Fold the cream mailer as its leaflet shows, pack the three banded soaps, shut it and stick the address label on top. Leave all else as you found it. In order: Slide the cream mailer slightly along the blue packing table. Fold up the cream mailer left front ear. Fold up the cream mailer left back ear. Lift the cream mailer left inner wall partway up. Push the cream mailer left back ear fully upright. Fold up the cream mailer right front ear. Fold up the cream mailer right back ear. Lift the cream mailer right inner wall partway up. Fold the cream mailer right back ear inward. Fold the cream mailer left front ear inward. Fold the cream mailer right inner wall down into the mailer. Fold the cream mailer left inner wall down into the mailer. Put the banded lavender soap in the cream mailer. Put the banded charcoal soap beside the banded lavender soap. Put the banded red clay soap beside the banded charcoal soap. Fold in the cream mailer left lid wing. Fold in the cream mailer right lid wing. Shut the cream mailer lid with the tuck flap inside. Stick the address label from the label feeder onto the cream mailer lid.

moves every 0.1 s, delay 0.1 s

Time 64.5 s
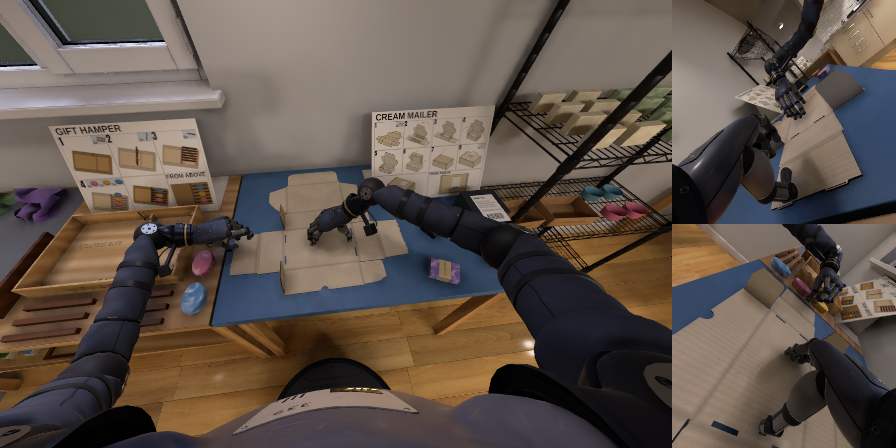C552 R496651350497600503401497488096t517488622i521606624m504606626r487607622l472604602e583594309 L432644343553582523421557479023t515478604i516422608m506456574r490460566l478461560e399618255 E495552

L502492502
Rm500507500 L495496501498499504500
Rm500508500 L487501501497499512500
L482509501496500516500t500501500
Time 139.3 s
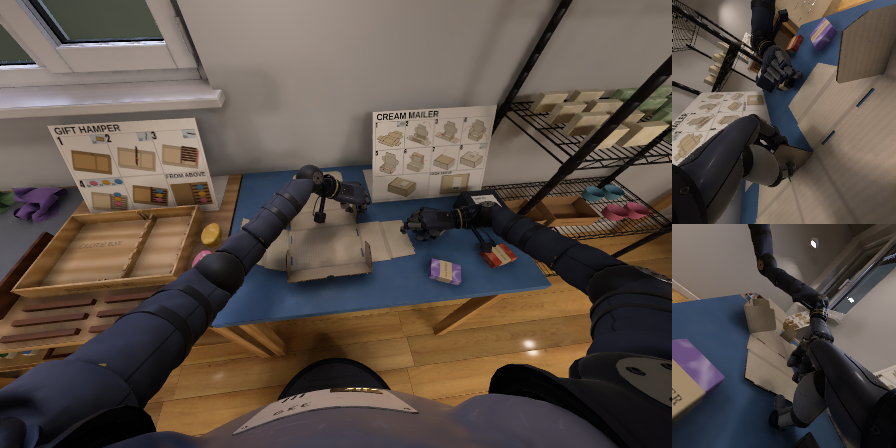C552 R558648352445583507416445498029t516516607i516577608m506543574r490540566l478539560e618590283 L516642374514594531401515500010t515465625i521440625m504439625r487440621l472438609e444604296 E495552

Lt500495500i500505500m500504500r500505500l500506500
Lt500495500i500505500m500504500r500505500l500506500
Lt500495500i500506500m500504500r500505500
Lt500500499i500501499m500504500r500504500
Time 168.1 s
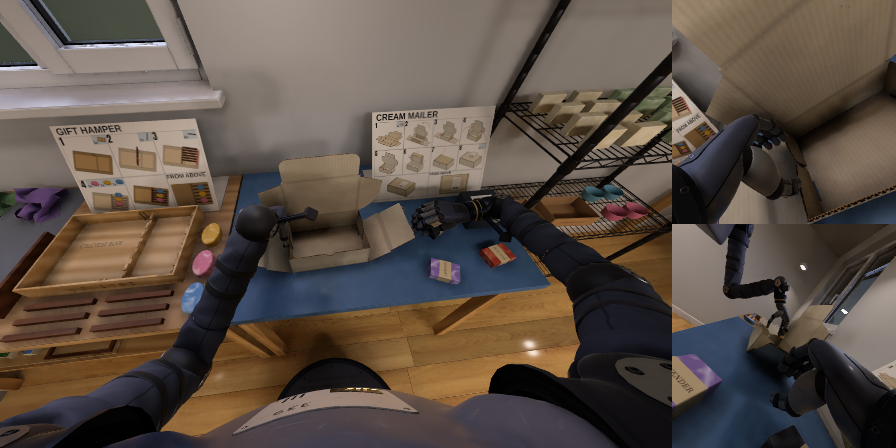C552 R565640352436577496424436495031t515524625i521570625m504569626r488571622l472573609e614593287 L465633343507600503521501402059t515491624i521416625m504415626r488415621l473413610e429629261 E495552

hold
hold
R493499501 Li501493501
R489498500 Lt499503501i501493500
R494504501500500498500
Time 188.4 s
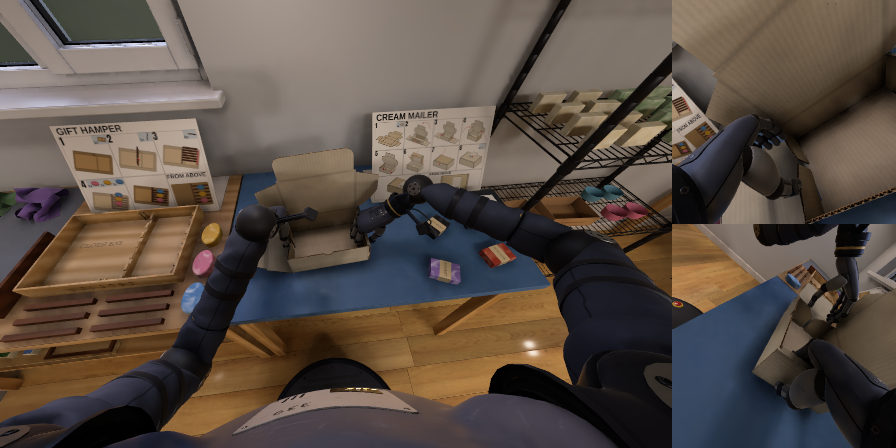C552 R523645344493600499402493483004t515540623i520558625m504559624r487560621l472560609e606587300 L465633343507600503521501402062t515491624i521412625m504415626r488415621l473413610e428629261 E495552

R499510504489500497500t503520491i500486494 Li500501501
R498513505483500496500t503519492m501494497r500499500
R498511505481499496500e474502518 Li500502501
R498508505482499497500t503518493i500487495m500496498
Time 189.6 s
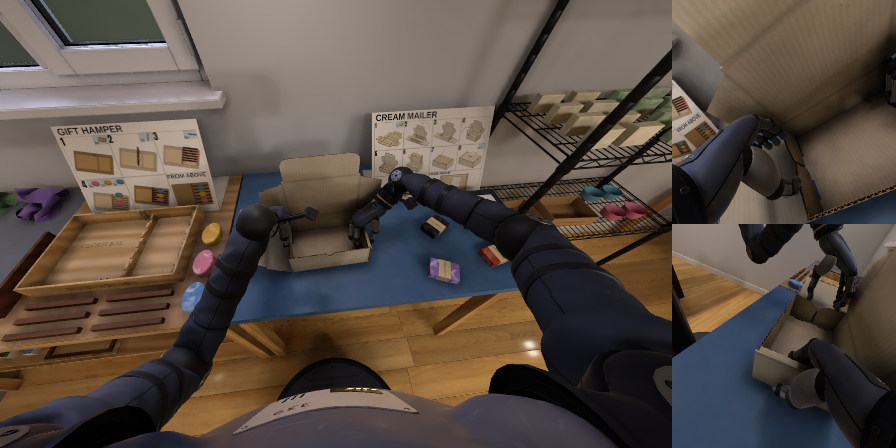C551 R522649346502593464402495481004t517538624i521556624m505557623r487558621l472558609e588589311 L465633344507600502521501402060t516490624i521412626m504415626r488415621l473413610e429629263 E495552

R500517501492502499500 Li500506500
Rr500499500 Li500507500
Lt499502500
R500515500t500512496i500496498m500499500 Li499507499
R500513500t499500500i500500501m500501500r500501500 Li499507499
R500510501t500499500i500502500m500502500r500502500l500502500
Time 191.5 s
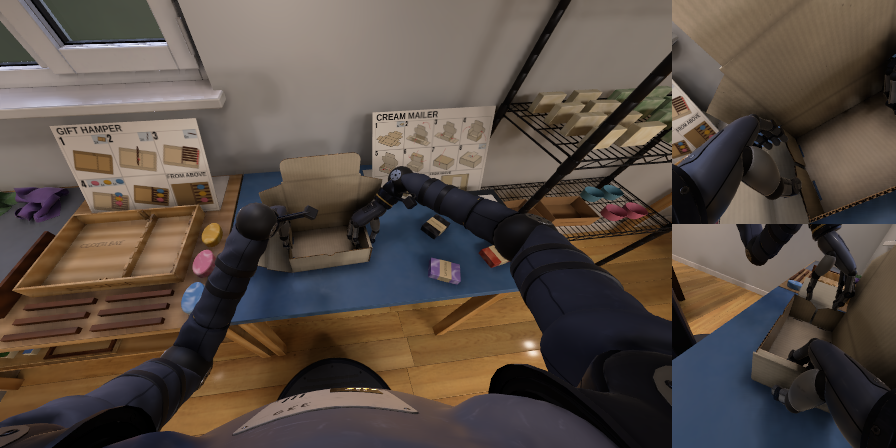C552 R522649345502593463402495482012t517533624i521560625m504561624r487561621l472560609e589589310 L465633343507600502521500402059t514491624i521419625m504415626r488415621l473413610e429628262 E495552

R502498497516502503500e528495486 Li500495500
R500499498517502503500t500503499 Li500495500
R500500498517501503500t497496501i500503501m500503502r500502501l500504501 Lt500500501i500495500
R500501499513501503500t498500501i500501501r500498501l500500501
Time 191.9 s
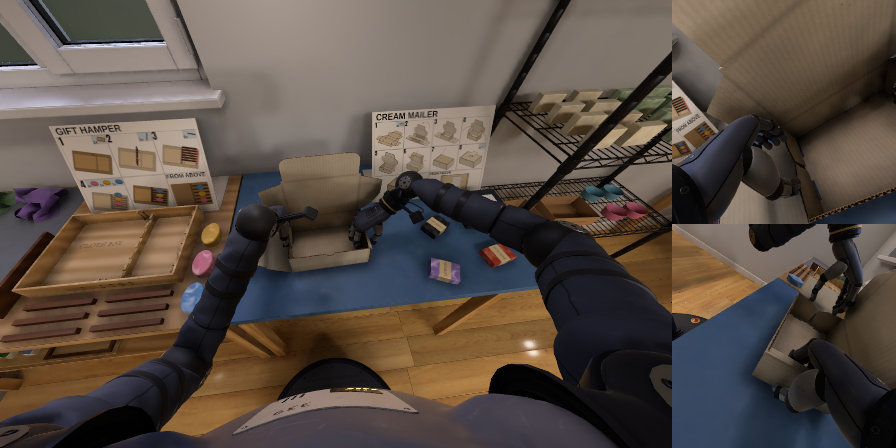C552 R523648344498599488402496483010t518535623i521560624m504561624r487561621l472561609e602587302 L465633343507600502521501402059t515491624i521418625m504415626r488415621l473413610e429628262 E495552

R500501501507500502500t499505499i500498500m500500501 Li501494501
Rt500508498i500495499m500498499 Lt501501500i501494500
R499502502t499496501i500501500m499500500r500503500l500504500
Rt499494502i500503501 Lt501502500
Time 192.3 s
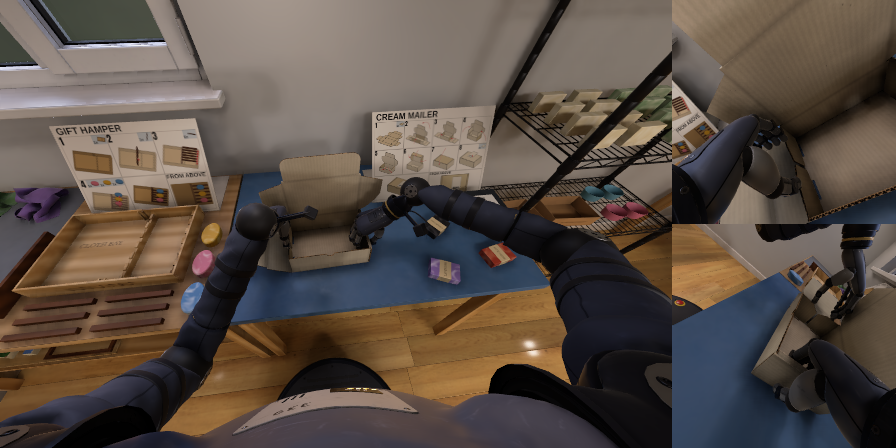C552 R523648344495600498402495483009t516536623i521560625m504561625r487560622l472561610e605587301 L465633343507600502521500402059t515490624i521417625m504415626r488415621l473413610e429628262 E495552

Rt499493502m500501501 Li500493500
Rt499497501i500502500
hold
Rt500501500i500499500
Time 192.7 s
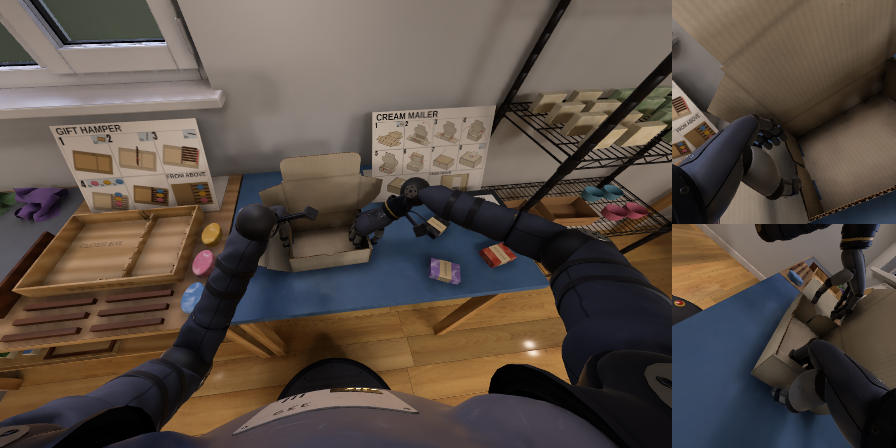C552 R523648344495600498402495483019t515530625i521564626m504563626r487564622l472565610e605587301 L465633343507600502520501402059t515490624i521416625m504415626r488415621l473413610e429629262 E495552

Rt500507500i500495500r500494500l500494500 Li501493501
R499502502500500500500
R500503502501500500500t500507499i500499499r500494500l501493500
R500503502t500503499i500498500m500499500r500498499
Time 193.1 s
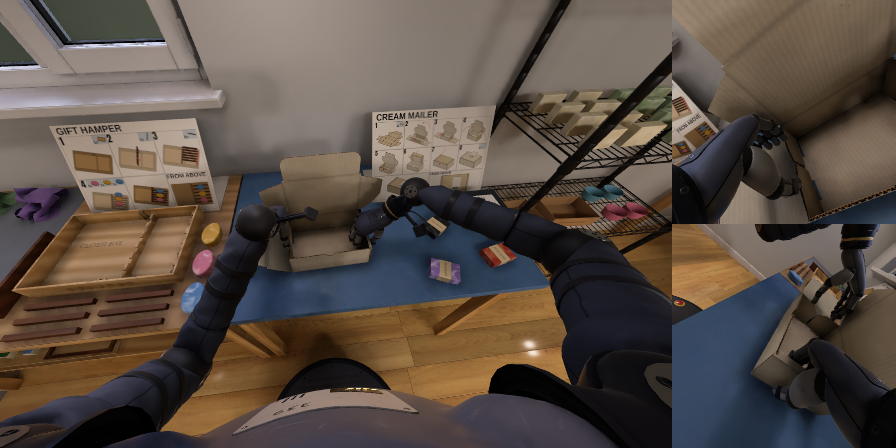C552 R523648344495600499402495483012t515535625i521560626m504563626r487559622l472559610e605587300 L465633343507600503521501402059t515490624i521417626m504415626r488415621l473413610e429629262 E495552

Rt501508497i500496499m500498499r501497499 Li501492500
Rt501513495i500493498m500496498r501497499l500498499 Lt499502501
Rt502515494i500492497
Rt502514495i500495498
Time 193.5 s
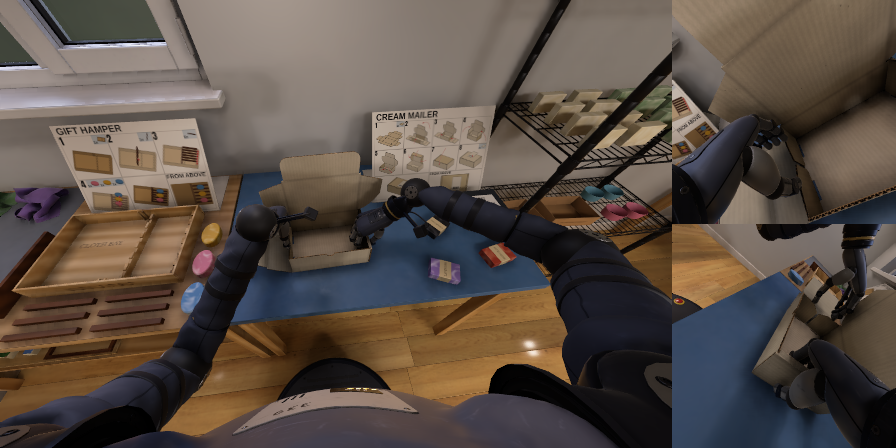C552 R523648344495600499402495483006t515537624i521557625m504559624r488558622l472557609e605587300 L465633343507600503521501402059t515490625i521416626m504415626r488415621l473413610e428629262 E495552

Rr500498499 Lt500503500
Rl501499500 Lt500503500
Rt501513496
R498501502497500500500t501512496 Lt500503500
R498501503491500500500t501511496
R498502505484500500500i499496499
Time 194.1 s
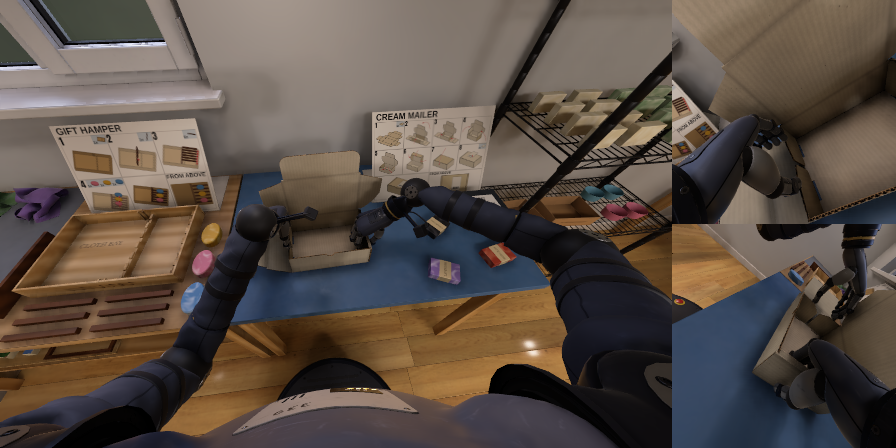C552 R523648344495600496402495483006t515537624i521557625m504559624r488557621l473558609e603587301 L465633343507600503521501402059t515490625i521416626m504415626r488415621l473413610e428629262 E495552

R498503505481499499500t502511497
R498504505481498499500 Lt500504500i500492500
R498505505481499498500t502510497r500499500 Li500492499
R498507505483499497500l499499500
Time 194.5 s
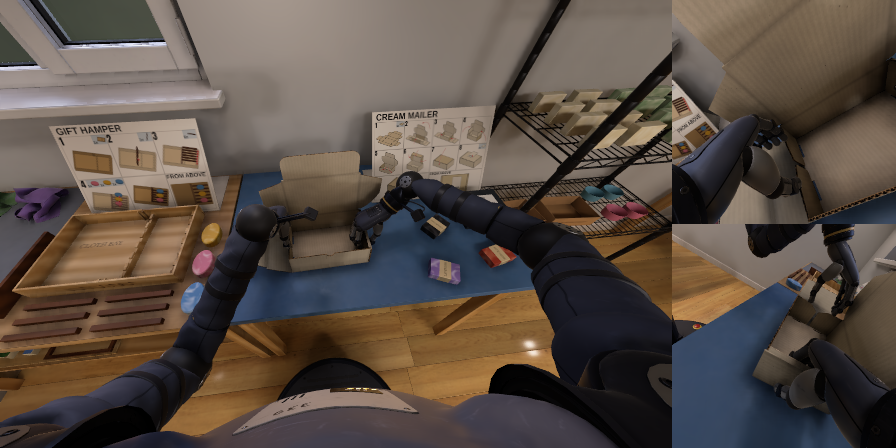C552 R523649344496596471402491483006t515538624i520558625m504559624r488557621l473557609e593589307 L465633343507600503521501402059t515490625i521416626m504415626r488415621l473413610e428629262 E495552

R498509503489499497500
R499513501493500497500i500497499
R500516500494501497500t501512496r500499500
R501519499494501497500i500497499l501501500 Lt499506500i501496501
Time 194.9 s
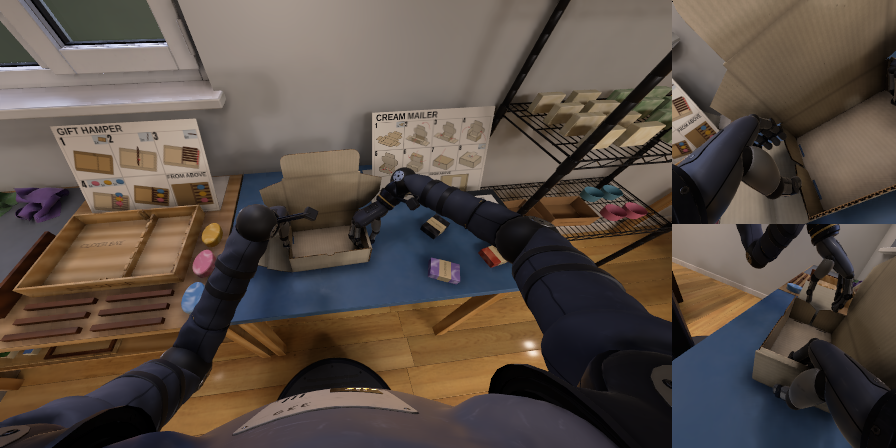C551 R522649345500592462402492482007t516535624i520556625m504559624r488556621l472556609e589590310 L465633343507600503521501402060t515489624i521412625m504415626r488415621l473413610e429629262 E495552

R501522498494501496500 Li501497501
R501524497494501496500e491505502 Li501498501
Rl501500500 Lt500507500i500499501
R503523498r500502501 Li500499500
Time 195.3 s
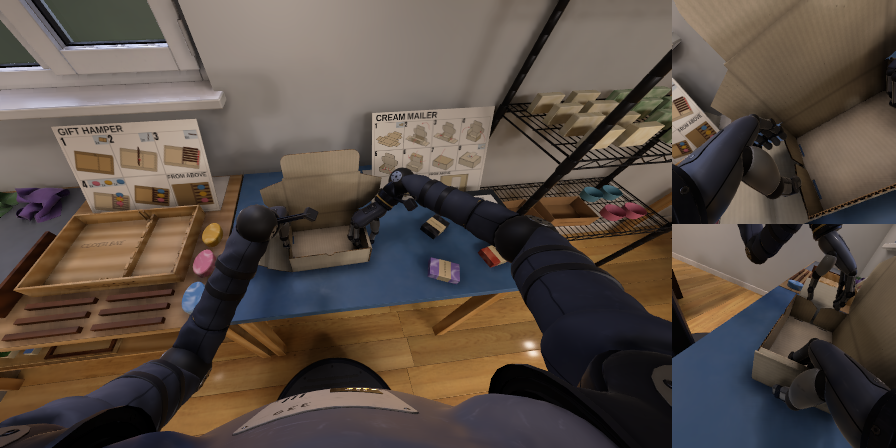C551 R522650346502593463402495482008t516534625i520555624m504559624r488555620l472557609e589589311 L465633344507600503521502402060t515489624i521412625m504415626r488415621l473413610e429629262 E495552

Lt500508500i500499500
Li501500500
Rr499503502 Lt499508499i500501500
R503521497491502497500t500516495i500498499
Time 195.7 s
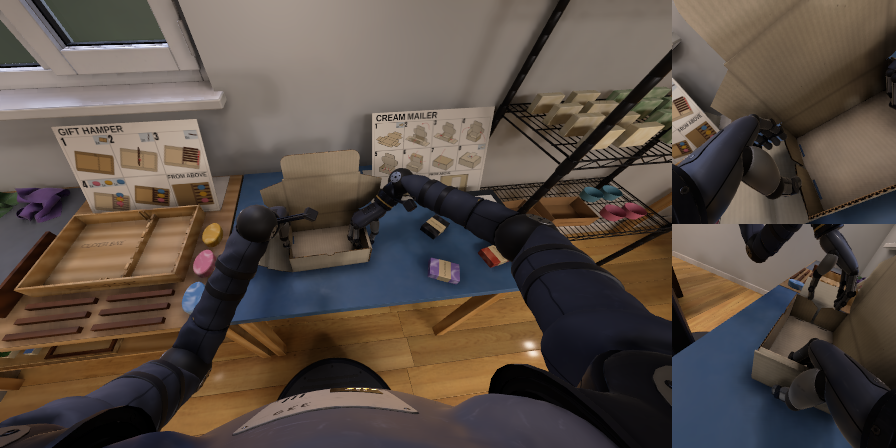C551 R522650346502593464402495481008t516534625i520555624m504559624r489555619l472557609e589589311 L465633344507600503521502402060t515489624i521413625m504415626r488415621l473413610e429629262 E495552

R503519497487501497500t500517495i500497499 Lt499508500
R503517495484501497500 Li500501500
R503515494482501496500
R504515494480501496500r500501501 Li500501501
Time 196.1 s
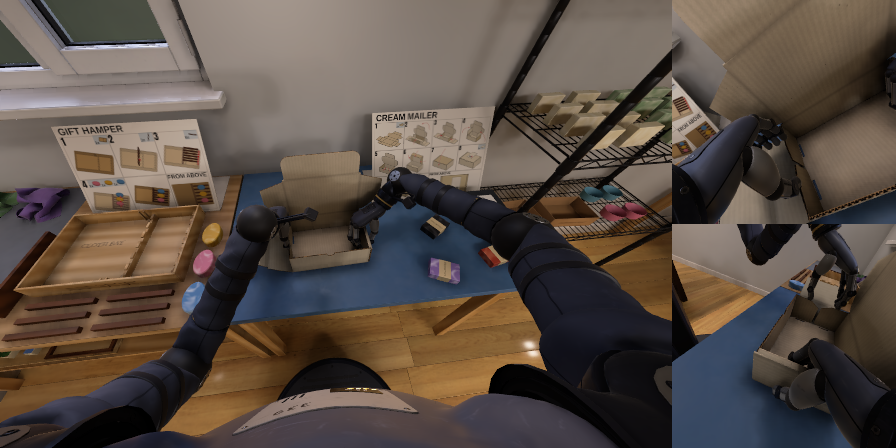C551 R522649345503591459402495481008t514534625i521555624m504559624r488556621l472557609e586589312 L465633344507600503521501402060t515490624i521414625m504415626r488415621l473413610e429629262 E495552

R504516493479502496500
R504517493480502496500 Lt500507500
R504519494
R504521495
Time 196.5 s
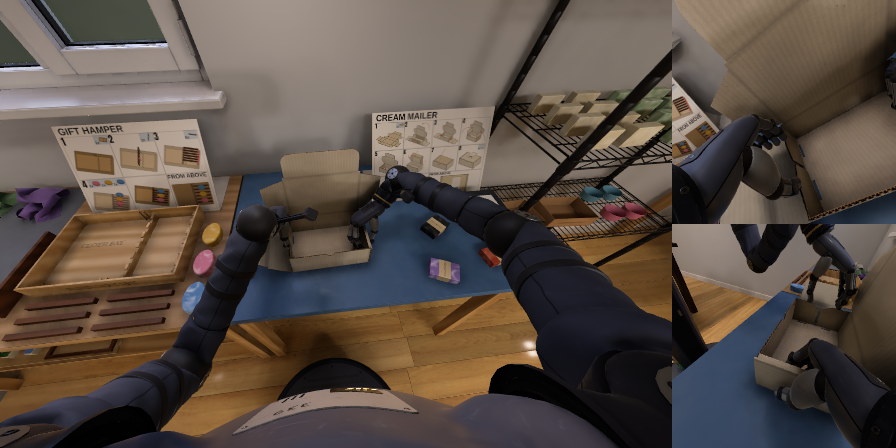C551 R522647344506587451402496481008t511534625i521555624m504559624r488557621l471557609e584589313 L465633344507600503521502402060t515490624i521415626m504415626r488415621l473413610e429629262 E495552

R504521495485502497500 Li500501500
Lt500506500
hold
hold
R504523495484502497500
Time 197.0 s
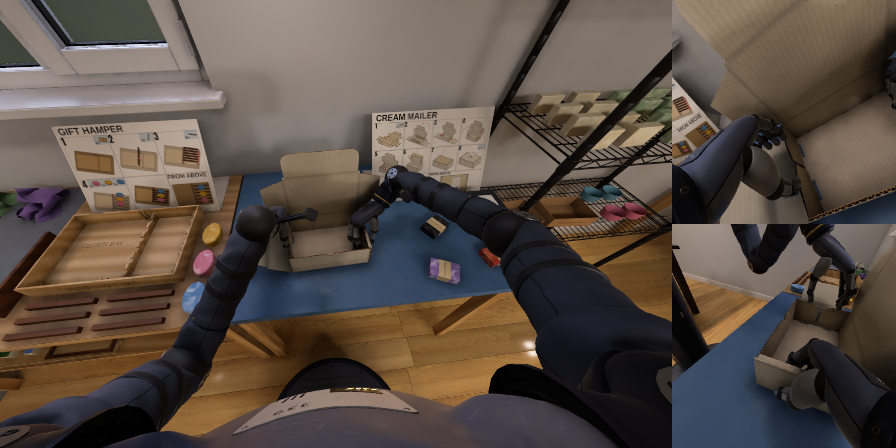C551 R522647344506587451402495481008t511534625i521555624m504559624r488557621l471557609e584589313 L465633344507600503521502402060t515491624i521415625m504415626r488415621l473413610e429629262 E495552

R504524495483502497500
R504525494482502496500
R505527494481502496500 Li500502501
R505528493
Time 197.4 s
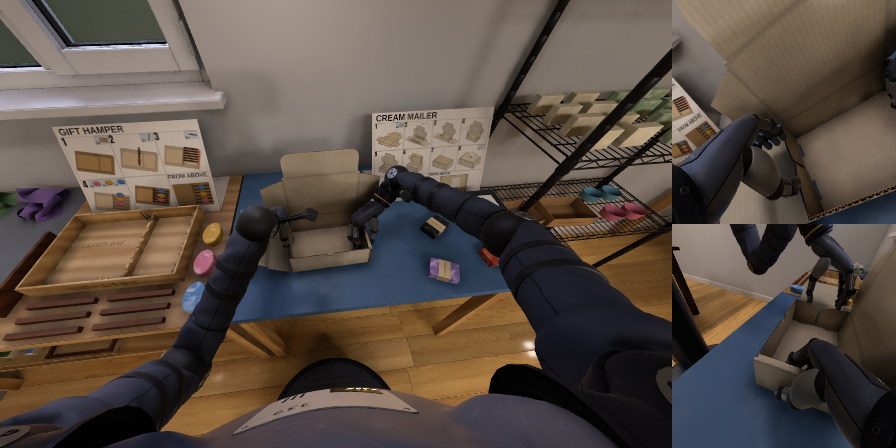C551 R522647345506587451402496481009t512533625i521555624m504559624r488557621l471557609e583589315 L465633344507600503521502402060t516490624i521414625m504415626r488415621l473413610e429629263 E495552

R501505507499500500500t504518494 L501505508499500500500t498507500
R500505505 Lt496507500i499505500
Ri500495498m500499500r500499500 Lt497502500i499504500
Ri500492497m500498500l500499500 Lt499496501
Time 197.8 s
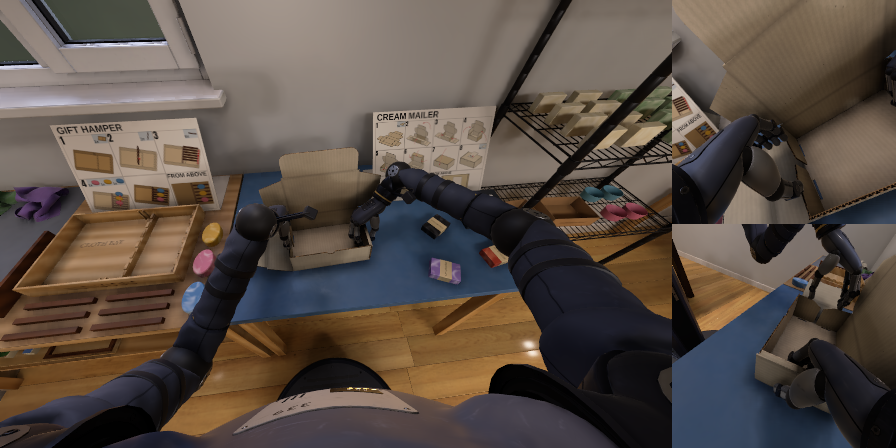C552 R522647344507590458402497478006t516537624i521557625m504558624r488557621l472557609e584587311 L465632343508600503521502402065t515497624i521419626m504415626r488415621l473413610e428628260 E495552

Rt501515495i500494498 Lt500495501i499499500
Rt503516495m500499500 Lt500496501
R501505500t504517495i499496499 L500506501t499496500
R501506500494503500500t505520493i499494498r500499499 Li500499500
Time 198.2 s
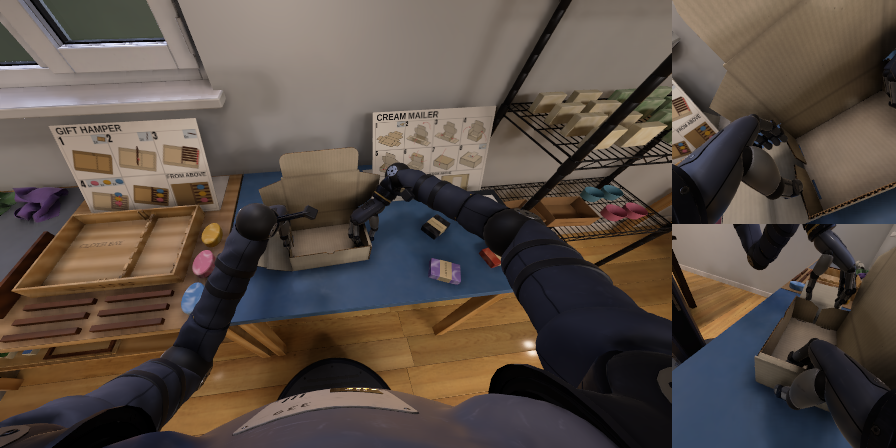C552 R522647345506589455402497480006t513536624i521556625m504557624r488556621l472556609e584588312 L465633343508600503521501402062t515494625i520418626m504415626r488415621l473413610e429628261 E495552

R502507499491504500500t505522491i499493497m500499499r500498499 L499507500e495499498
R504508498488505500500 L500509501t500496500i501499500e491498499
R506510497487505500500t506522491r500499500 L500510502t500497499i501499499e490498499
R507514496486504499500t507523491m500499500 L500511501e490498498
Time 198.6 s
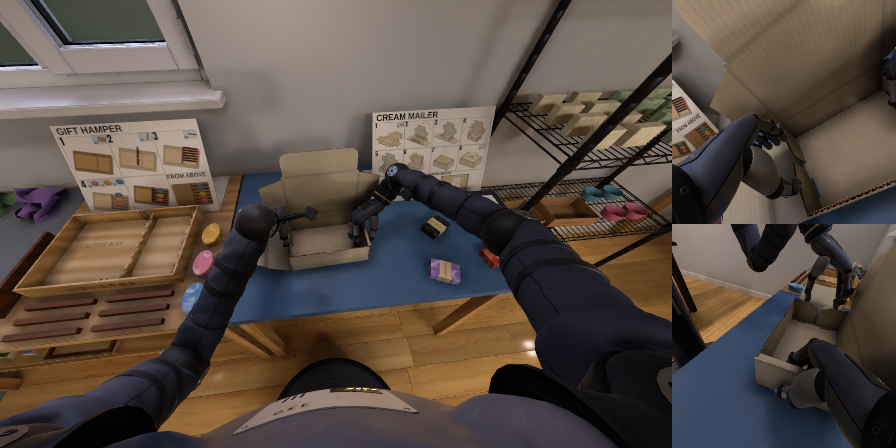C552 R522647345505587451402495481006t512535625i520555624m504556623r488555621l472556609e583588313 L465633344508600503521501402060t515491625i521416626m504415626r488415621l473413610e427628263 E495552

R507517495485504498500t505522492i500493498
R508520493484504498500r500499500 L500511502t499497500
R508522493483504498500
R509524492 Lt499497501
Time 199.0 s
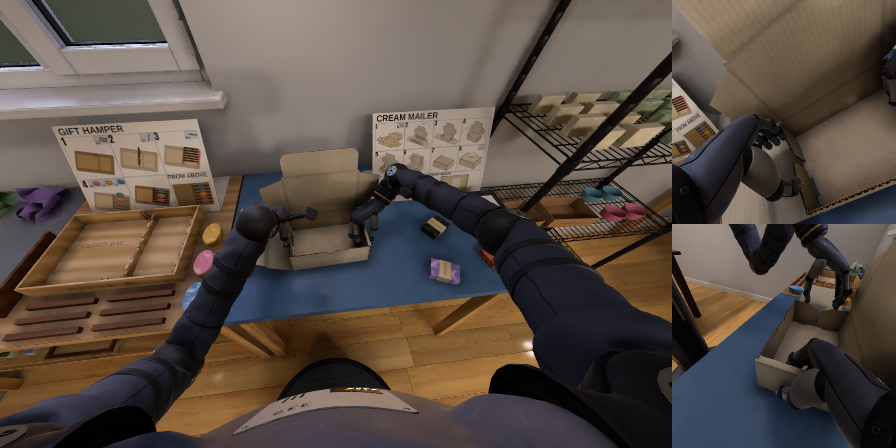C551 R523647345506585448402495480006t510535624i520555624m504556623r488555621l471556609e580589314 L465634344508600503521501402060t515491623i521414625m504415626r488415621l473413610e425627264 E495552

R509525492484505497500r500499500 Li500501501
R509525492483505497500 Li500502501
Lt499498501
Rr500499500
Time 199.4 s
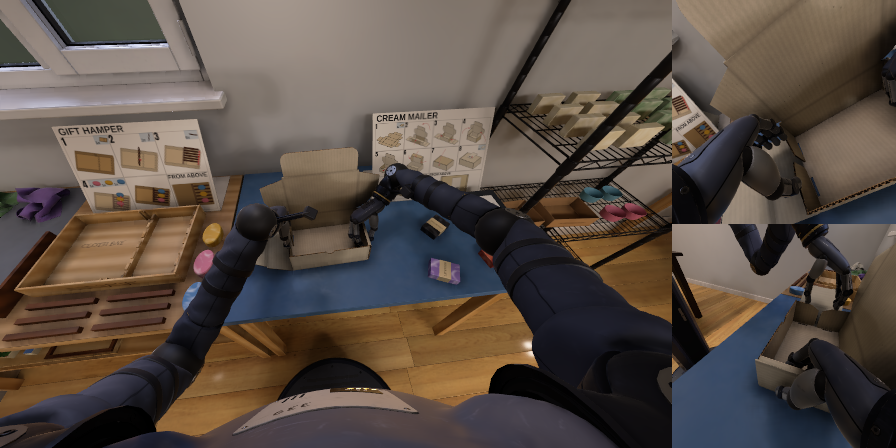C551 R523647345506585448402494480006t510535625i520555624m504556623r487554621l470555609e581589314 L465633344508600503521501402060t515490624i521415626m504415626r488415621l473413610e425627264 E495552

hold
Rr500498499
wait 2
R508520493484505497500t507526489i500492496m500499499 Lt499499500i500502500
R507515494486505498500t506524491m500498499l502500500
R506510496487505498500t502508498i500497499m500499500r500499500l501500500
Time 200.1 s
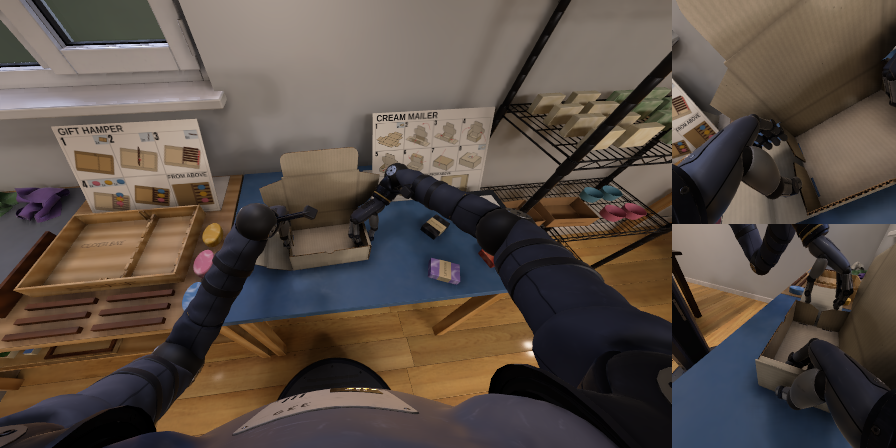C552 R523646345506586449402495481005t510535624i520555624m504556623r487554621l470555609e582589313 L465633344508600503521501402060t515491624i521416625m504415626r488415621l473413610e425627264 E495552

R505507498488505499500t500499500i500501500m500501500r500501500l500501500
R504505499t501497500i500502500m500503500r500502500l500503500
R504504500t501497500i500503500m500504500r500503500l500504500
Rt501497500i500503500r500503500l501504500 Lt499496501i500499500
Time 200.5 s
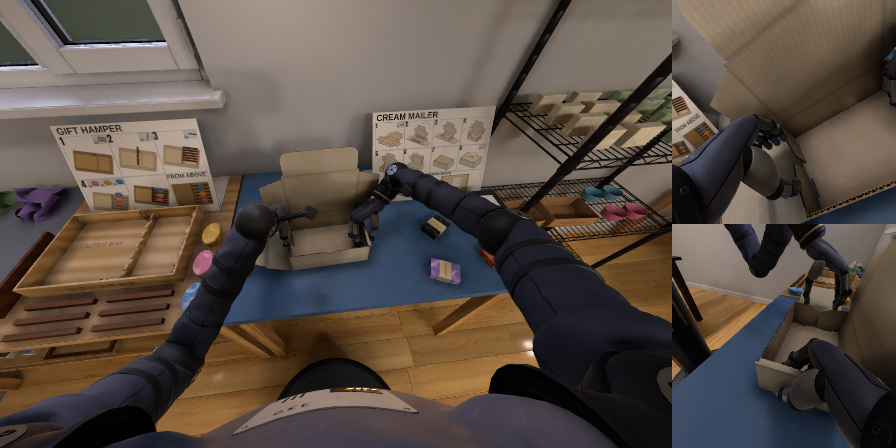C552 R522645344505583445402495482011t510532625i520557624m504558623r487556621l469558609e581589313 L465633344508600503521501402061t515492624i521417625m504415626r488415621l473413610e425627263 E495552

Rm500500501l501503500
Rt501498500m500500501r500504500l501505500 Lt500496500
R504508501t503500500i500502501m500501501r500504500
Rt503501500m500502501l502504500
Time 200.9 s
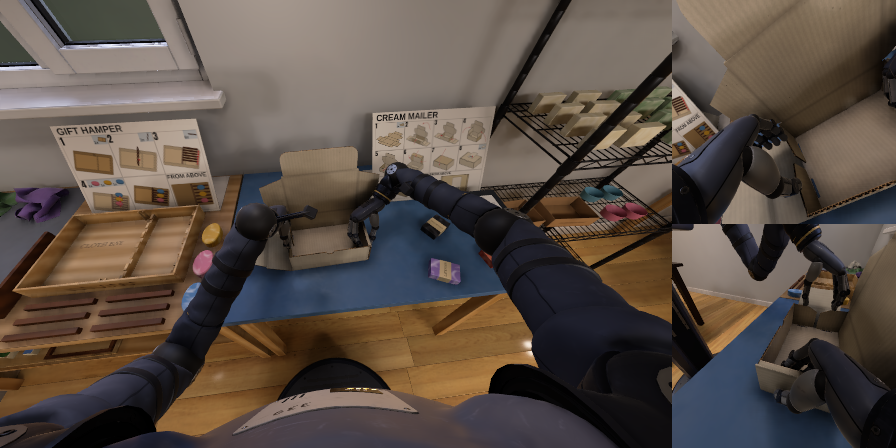C552 R522645344505582443402494483015t511530625i520560625m504559624r487561621l469563609e580589314 L465633344508600503521501402061t515492625i521416625m504415626r488415621l473413610e425627263 E495552

Rt503501500i501502501m500502501l503502500 Lt500496500
Rt502501500m500502501 Li499500500
R505505501497502499500
R505503502t501501500
R504502502499503500500
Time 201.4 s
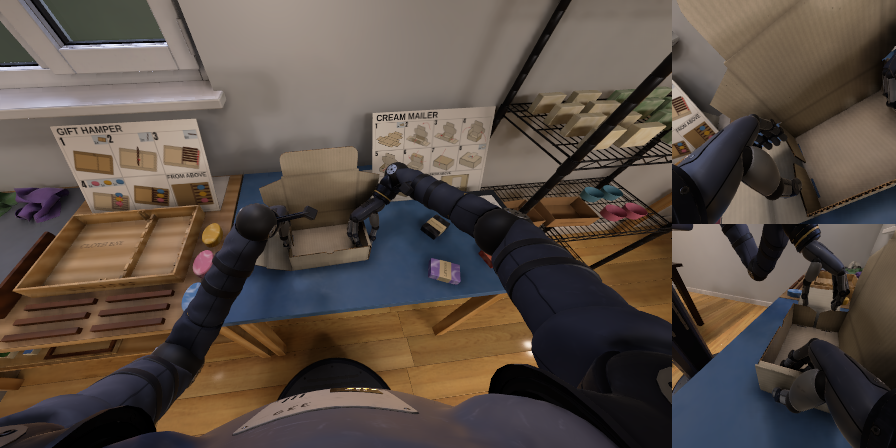C552 R522645344505582444402495483016t514531625i521561626m504562625r487562621l472565609e581588313 L465633344508600503521501402061t515492624i520416625m504415626r488415621l473413610e425627263 E495552

R503501502501503501500 Lt500495500
R502501502 Li501499500
R501501502 Lt501494500
hold
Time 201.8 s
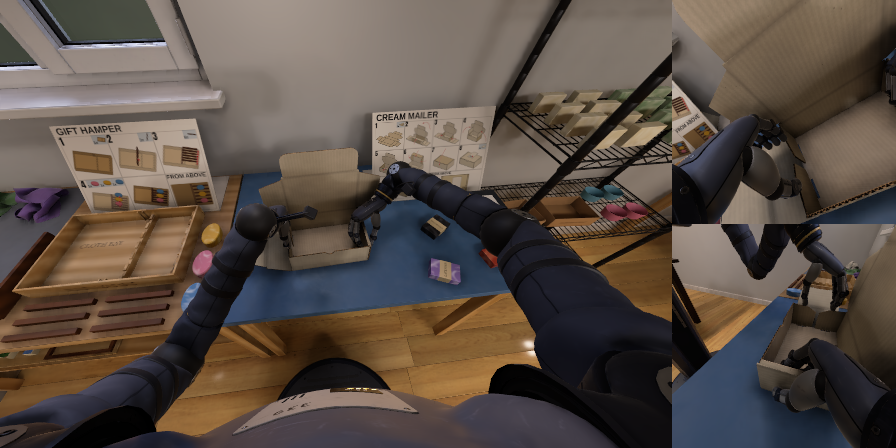C552 R523644344504583445401494484015t515531625i521561626m504562625r487562621l472565609e582588312 L465633343508600503521501402061t514492624i521416625m504415626r488415621l473413610e425627263 E495552

Li500499501
hold
hold
R501502502501501500500 Lt501493500i500498500
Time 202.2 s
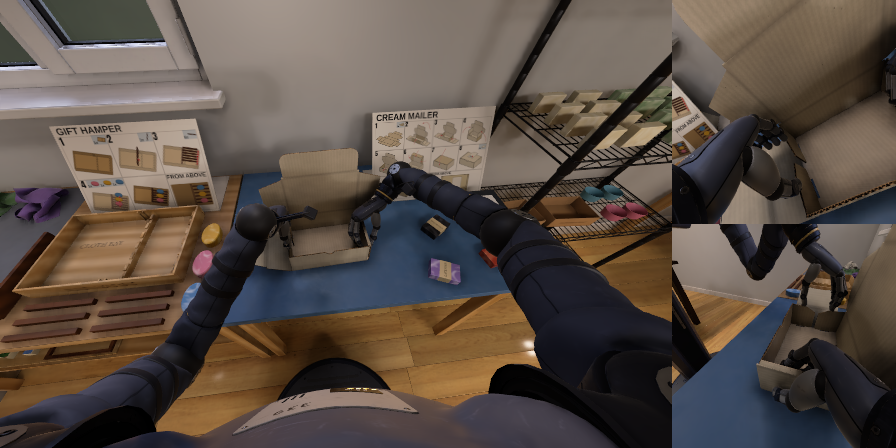C552 R523644344504583445401494485015t515531625i521561626m504562625r487562621l472565609e582588312 L465633343508600503521501402061t515492624i521417626m504415626r488415621l473413610e425627263 E495552

R501501502509500501500t500497500i500503500m500503500r500503500l500503500e517495496
R501500502518500502500
R500499501521500503500t500498500 Li500497500
R500500501520501503500
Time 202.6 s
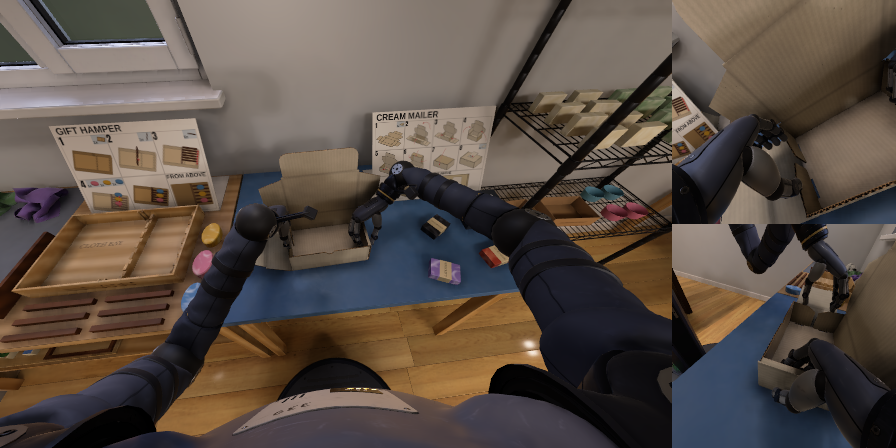C552 R523644345502592460401496484020t515529625i521564626m504564625r487565621l472567609e592586309 L465633343508600503521501402061t515492624i521416625m504415626r488415621l473413610e425627263 E495552

R499500501518501503500
R499500501518501503500 Lt500493501
R500500500517501503500 L499511501
R501500499515501503500
